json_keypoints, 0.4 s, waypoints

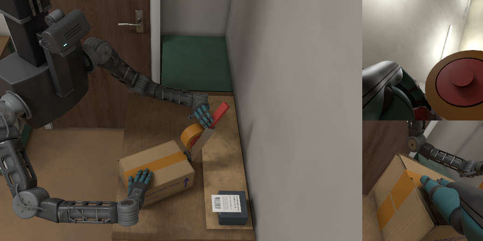R 522 -69 82, -10 25 -96, -40 88 27, 31, tips 55 104 75, 27 144 96, 4 155 100, -18 145 97. L 612 281 261, 87 -49 -2, 26 49 -83, 15, tips 3 -27 124, 21 -54 123, 5 -59 125, -13 -64 122. Base. Camera 1036 -591 1398, -35 55 -76, 81 58 5
{"right": {"points": [534.4, -98.9, 197.5, 532.1, -91.6, 75.0, 511.9, -47.1, 88.6], "thumb": [55.3, 103.9, 74.6], "index": [26.8, 144.0, 95.8], "middle": [4.2, 155.4, 99.9], "ring": [-17.8, 145.1, 96.8]}, "left": {"points": [507.8, 339.6, 263.5, 616.8, 289.3, 246.6, 607.9, 272.3, 275.6], "thumb": [3.3, -27.0, 123.6], "index": [21.5, -54.2, 123.2], "middle": [5.2, -59.4, 124.8], "ring": [-12.7, -64.0, 121.8]}, "base": [0.0, 0.0, 0.000]}

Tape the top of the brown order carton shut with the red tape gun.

{"right": {"points": [532.8, -95.4, 191.1, 528.3, -86.7, 70.2, 514.1, -55.2, 78.2], "thumb": [54.9, 104.4, 74.7], "index": [25.9, 140.2, 100.6], "middle": [4.4, 146.3, 109.8], "ring": [-17.8, 139.5, 102.5]}, "left": {"points": [505.2, 336.2, 246.8, 612.3, 281.5, 240.1, 611.0, 280.1, 260.1], "thumb": [20.1, -64.8, 109.2], "index": [20.6, -46.3, 120.4], "middle": [5.1, -52.4, 121.8], "ring": [-11.8, -53.3, 116.9]}, "base": [0.0, -0.2, 0.000]}
